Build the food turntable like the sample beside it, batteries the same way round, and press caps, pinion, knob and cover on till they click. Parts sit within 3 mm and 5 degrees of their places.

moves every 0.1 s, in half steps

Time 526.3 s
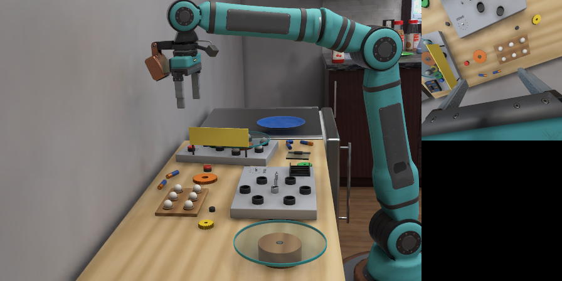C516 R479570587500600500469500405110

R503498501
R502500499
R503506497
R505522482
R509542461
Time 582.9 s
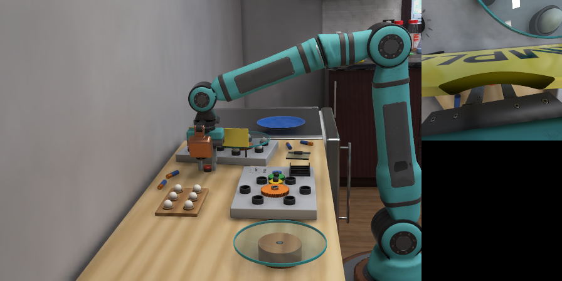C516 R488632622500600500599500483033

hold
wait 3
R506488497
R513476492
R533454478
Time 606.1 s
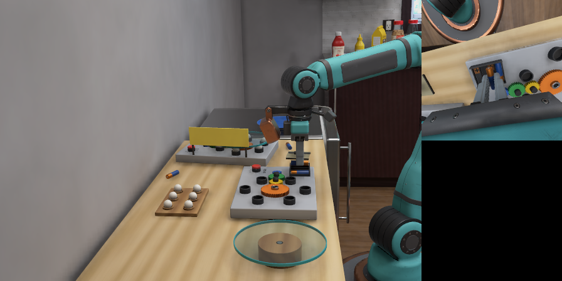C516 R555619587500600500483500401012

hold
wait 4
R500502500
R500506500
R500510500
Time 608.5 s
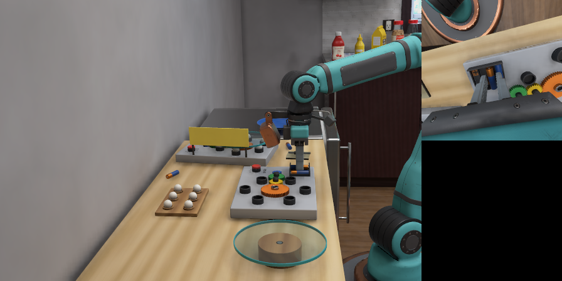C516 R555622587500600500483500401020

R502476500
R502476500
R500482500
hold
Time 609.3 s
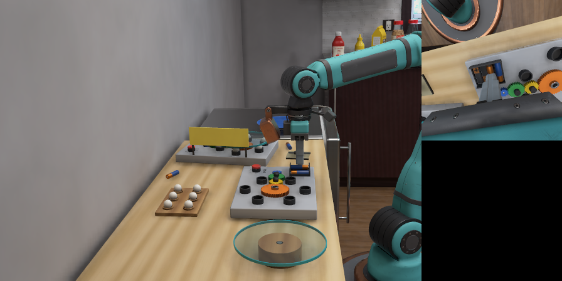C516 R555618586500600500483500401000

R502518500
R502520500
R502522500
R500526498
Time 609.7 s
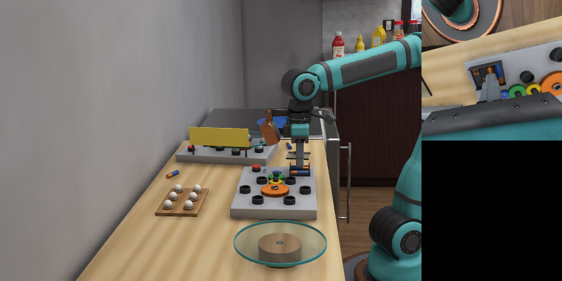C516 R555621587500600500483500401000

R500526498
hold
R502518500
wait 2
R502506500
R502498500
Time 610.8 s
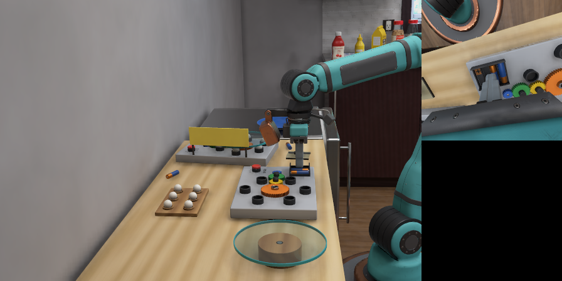C516 R555621589500600499478499402000

R508476586496540501500
R508476607496550501500
R508480621495556504500
R508484626495558504500
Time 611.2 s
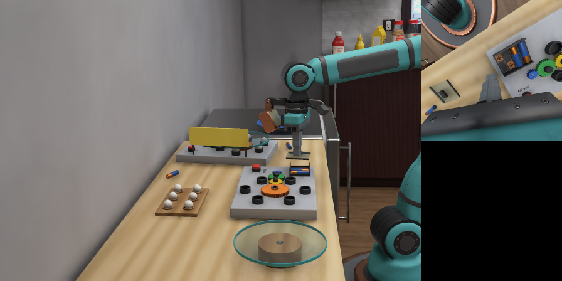C516 R556617607498600496453496412000

R508490625495558504510
R508496628498558504509
R508500629498560504500
R509506634498560504507
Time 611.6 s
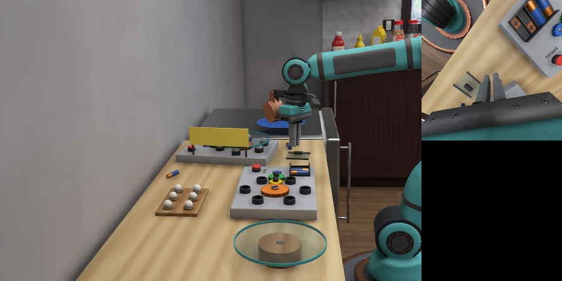C516 R557617627494600494427492433008

R510510637497562506500
R508516643498564506512
R509518648498568506500
R507522652500570507500
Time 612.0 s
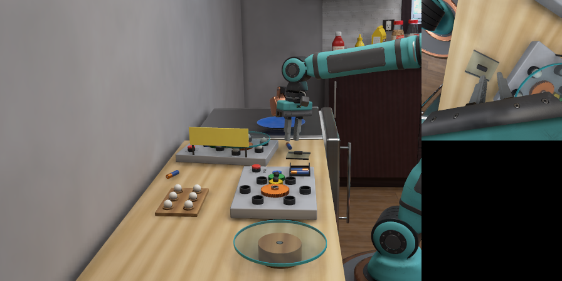C516 R559619650489599494408487464024

R508524642502564505500
R508522621503554505500
R506518588501538504500
R505512557502526502500
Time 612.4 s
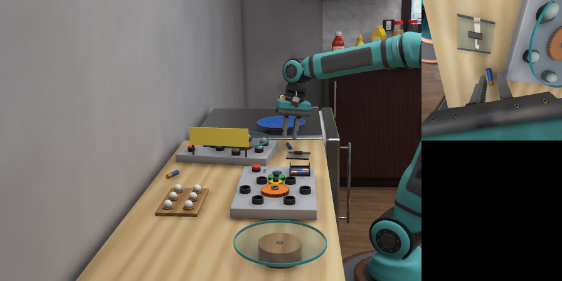C516 R560623669485599498402484492024

R503506530
hold
hold
hold
R502510500
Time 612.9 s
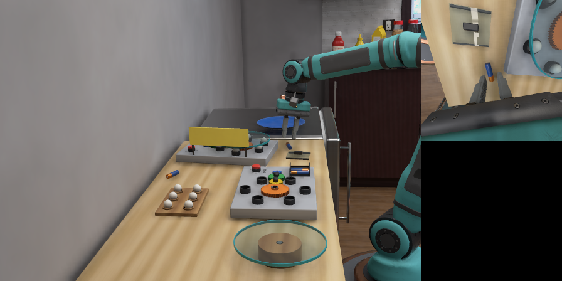C516 R560624672485599499401485496024

R502520500
R502532500500502500500
R502534500
R502532498
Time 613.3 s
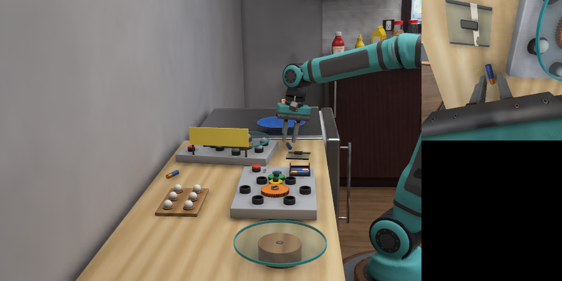C516 R560628672485599499401485497024

R502524498
R502514498
R500506500500500502476
hold
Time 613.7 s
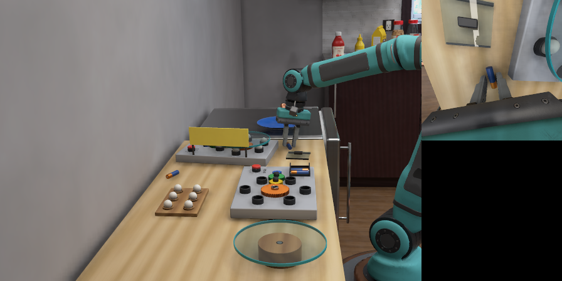C516 R560631672485599499401485497022

hold
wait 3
R502496498
R502488494500498500500
R501476480500490498500
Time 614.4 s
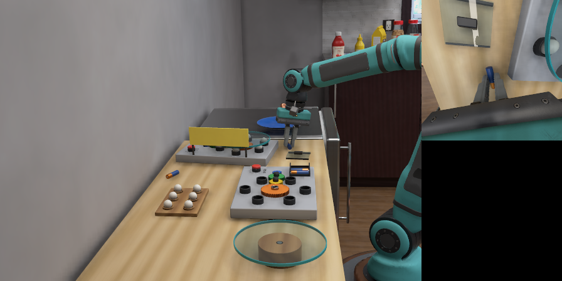C516 R560631672484599499401484497012

R499464460500480498500
R497454428500466496500
R498450400500452494500
R498450373503440494500
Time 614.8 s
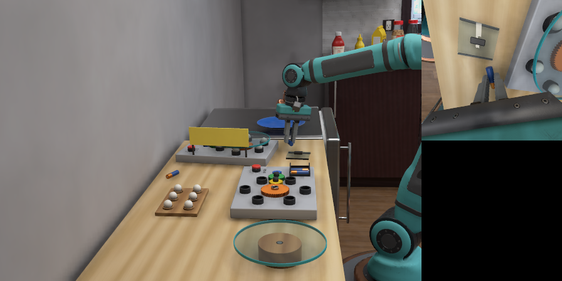C516 R559625662486599498403486481012

R495454356502432492500
R495462351502430494500
R496470354501430492500
R496478360501434494500
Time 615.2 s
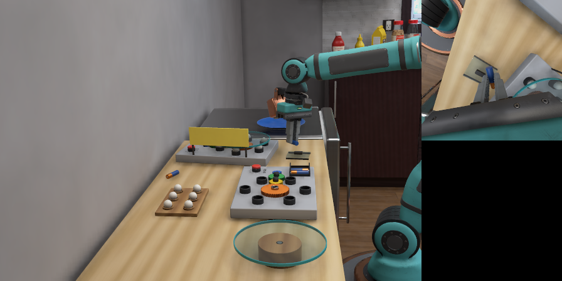C516 R558619639492600496417491445012

R497486366503436495500
R496492371504438495500
R494498373504438496500
R494500375503438495500
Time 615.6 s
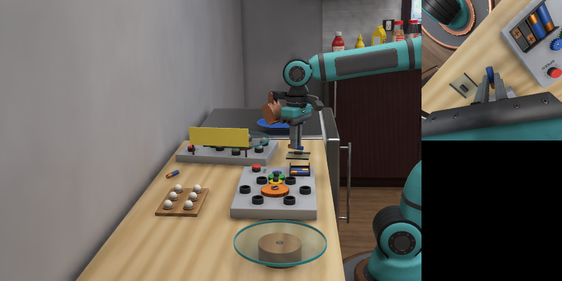C516 R557617618497600497441496419012

R494502376502440496500
R494504382502444496500
R494506392504448498500
R497506415502460499500
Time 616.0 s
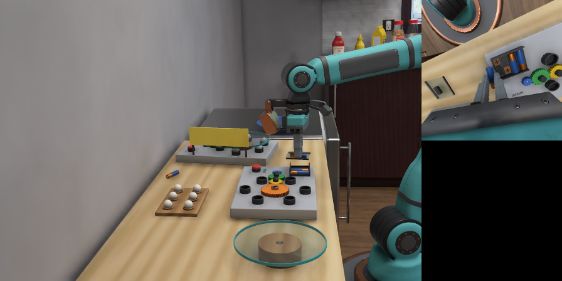C516 R556618599500600500470500405012

R498504440500472500500
R500502467500484500500
hold
R501500496500498500500
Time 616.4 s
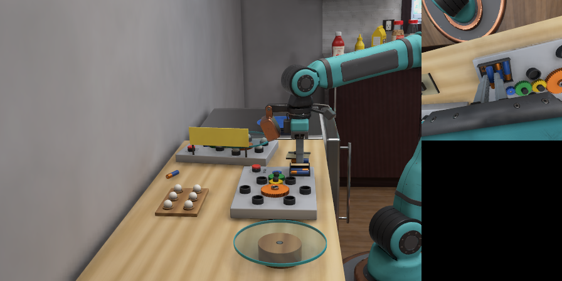C516 R556618591500600500483500401012

hold
R500498500
hold
hold
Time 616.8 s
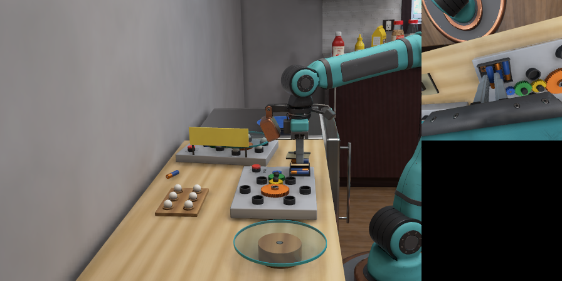C516 R556618591500600500483500401012

hold
R502502500
R502506500
R502510500
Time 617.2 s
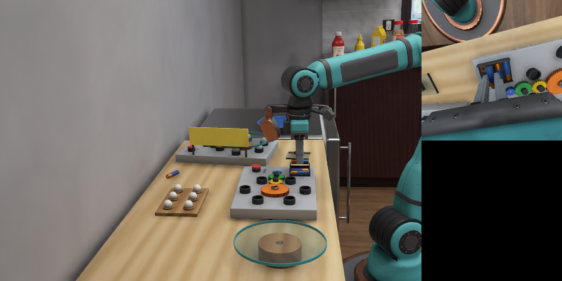C516 R556619591500600500483500401012

R502510500
R502514500
R502518500
hold
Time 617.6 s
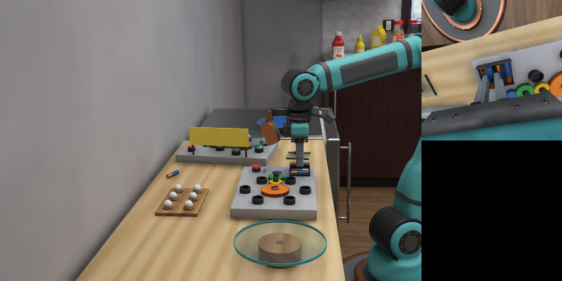C516 R556621591500600500483500401012

hold
R500504498
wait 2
R500500500
R502498500500500500510
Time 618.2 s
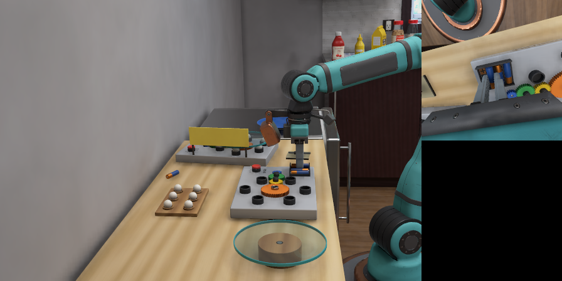C516 R556622591500600500483500401012

R502498500500500500508
hold
hold
R500496500
R500488500
